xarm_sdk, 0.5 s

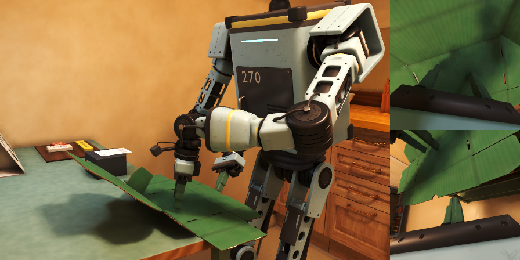R 256 0 794, 67 36 -65, 12 -92 -38, 0. L 451 73 825, 14 -9 -99, -49 -87 1, 68. Base. Camera 923 895 1205, -53 -83 -19, -84 54 2
right.set_servo_cartesian([256.2, -0.2, 794.4, -149.5, -41.0, -13.8])
right.set_gripper_position(0)
left.set_servo_cartesian([451.4, 72.5, 825.5, 179.4, -9.4, -29.2])
left.set_gripper_position(524)
base.move(0.0, 0.0, 0.0)

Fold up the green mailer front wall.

right.set_servo_cartesian([294.0, 14.4, 760.4, -149.5, -40.8, -13.6])
left.set_servo_cartesian([451.6, 72.4, 807.5, 179.4, -9.4, -29.2])
left.set_gripper_position(547)
